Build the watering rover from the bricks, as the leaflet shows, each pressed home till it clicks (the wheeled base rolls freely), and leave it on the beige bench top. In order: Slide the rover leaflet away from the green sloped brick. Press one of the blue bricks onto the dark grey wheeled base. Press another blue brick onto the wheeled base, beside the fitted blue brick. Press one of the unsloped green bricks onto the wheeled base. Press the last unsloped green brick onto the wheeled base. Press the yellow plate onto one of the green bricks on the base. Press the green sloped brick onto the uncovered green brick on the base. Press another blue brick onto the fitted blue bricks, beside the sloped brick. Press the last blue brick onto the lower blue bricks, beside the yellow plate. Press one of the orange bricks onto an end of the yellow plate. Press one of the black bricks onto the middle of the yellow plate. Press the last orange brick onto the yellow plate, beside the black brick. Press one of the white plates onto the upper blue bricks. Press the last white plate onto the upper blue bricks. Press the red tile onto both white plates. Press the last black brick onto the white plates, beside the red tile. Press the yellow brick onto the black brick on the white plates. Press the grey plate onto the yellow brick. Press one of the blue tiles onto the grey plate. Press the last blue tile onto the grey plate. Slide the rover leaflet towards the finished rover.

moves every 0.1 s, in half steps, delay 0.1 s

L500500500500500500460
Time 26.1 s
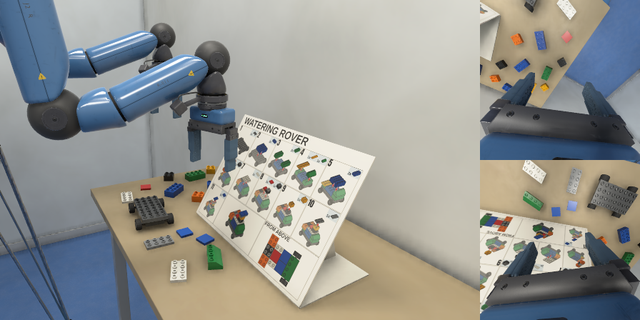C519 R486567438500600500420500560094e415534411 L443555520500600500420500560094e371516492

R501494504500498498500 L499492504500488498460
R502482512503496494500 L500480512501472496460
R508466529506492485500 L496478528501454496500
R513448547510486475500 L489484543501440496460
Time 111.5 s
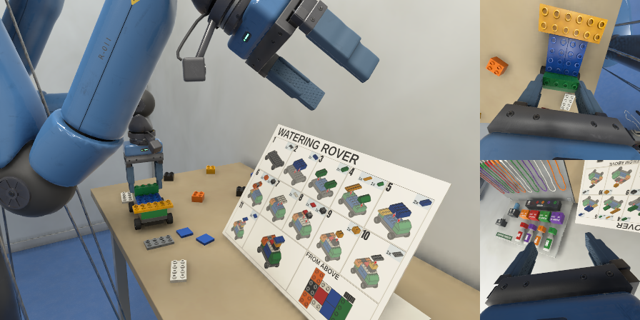C519 R528511348581558496473544586094e435543353 L439596467501600500409501459062e359534454

L500502500
L500504500
hold
hold
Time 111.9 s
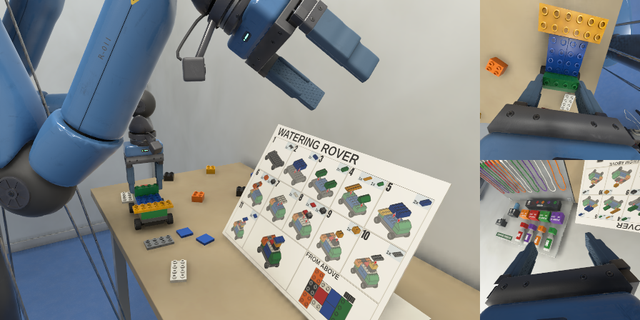C519 R528511348581558496473544586094e435543353 L439596467500600501409500459062e360534455

L501506501
L501512501
L501518501
L501522501
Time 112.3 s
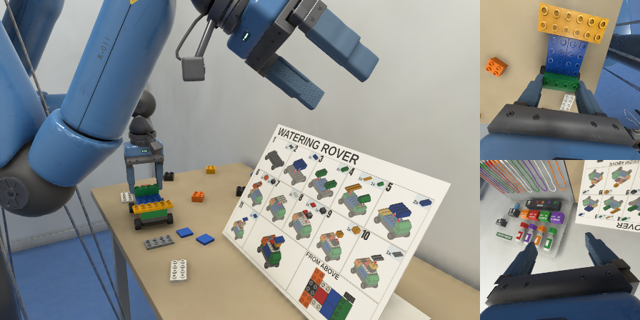C519 R528511348581558496473544586094e435542353 L439596467500600501409500459062e360534455

L500522503
L500522503
hold
hold
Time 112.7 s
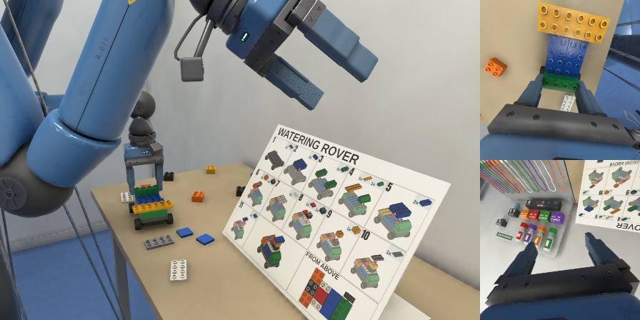C519 R528511348581558496473544586094e435542353 L439597467501600501409501459062e360534455

L500522503
L500516503
L500504503
L500498503499500501510
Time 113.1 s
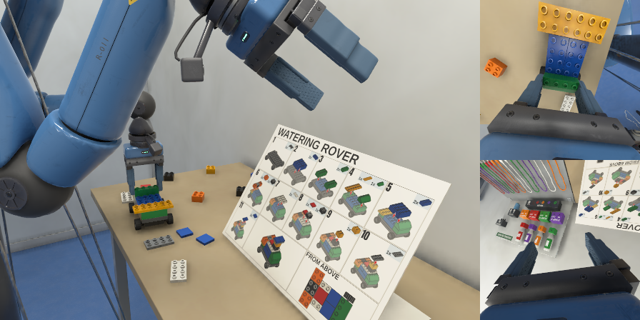C519 R528511348581558496473544586094e435543353 L439597467501600501409501459062e360534455

hold
hold
L499498499
hold
